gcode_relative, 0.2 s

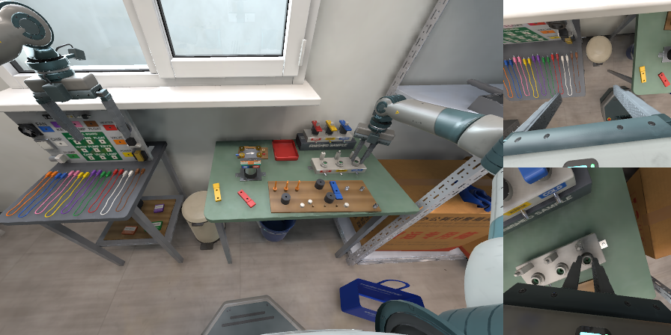R 652 -571 61, 0 0 -100, -59 -81 0, 25. L 626 394 293, 0 0 -100, 0 -100 0, 128. Base. Camera 136 -10 587, 70 -8 -71, -12 -99 0

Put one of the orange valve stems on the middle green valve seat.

T1 G91 G1 X-0.6 Y2.5 Z5.6 A0.0 B0.0 C0.0 S31.9
